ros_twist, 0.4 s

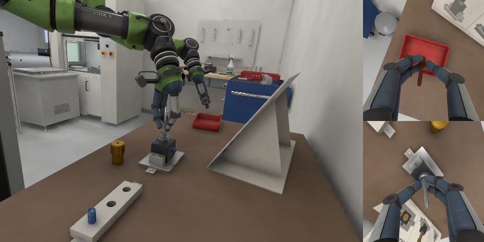R 558 74 111, -1 1 -100, -79 62 2, 5, tips 0 -11 145, 12 10 147, -12 12 147. L 593 461 107, 40 11 -91, 25 -97 0, 6, tips 0 12 145, 12 -11 147, -12 -12 147. Base. Camera 747 -446 296, -26 92 -30, 95 29 8

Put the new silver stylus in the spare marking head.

right_twist: {linear: {x: -0.002, y: 0.000, z: -0.018}, angular: {x: 0.00, y: 0.00, z: 0.00}}
right_gripper: {position: 0.000}
right_thumb: {thumb_x: 0.000, thumb_y: 0.000, thumb_z: 0.000}
right_index: {index_x: 0.000, index_y: 0.000, index_z: 0.000}
right_middle: {middle_x: 0.000, middle_y: 0.000, middle_z: 0.000}
left_twist: {linear: {x: 0.000, y: 0.000, z: 0.000}, angular: {x: 0.00, y: 0.00, z: 0.00}}
left_gripper: {position: 0.000}
left_thumb: {thumb_x: 0.000, thumb_y: 0.000, thumb_z: 0.000}
left_index: {index_x: 0.000, index_y: 0.000, index_z: 0.000}
left_middle: {middle_x: 0.000, middle_y: 0.000, middle_z: 0.000}
cmd_vel: {linear: {x: 0.000, y: 0.000}, angular: {z: 0.000}}
